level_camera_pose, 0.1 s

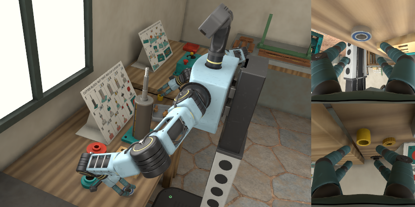R 145 880 1563, -59 73 35, -51 0 -86, 50, tips 19 -33 131, 19 33 131, -19 33 131, -19 -33 131. L -26 891 798, 60 72 34, -49 0 87, 67, tips 18 41 131, 19 -42 131, -19 -40 131, -19 41 131. Base. Camera 954, 6 53 85, 99 -11 0
R536720641441573535449500414050t500500500i500500500m500500500r500500500 L493723449560572534451500587067t500500500i500500500m500500500r500500500 B500500500

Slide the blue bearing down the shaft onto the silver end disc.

L494724448560573533452500588067
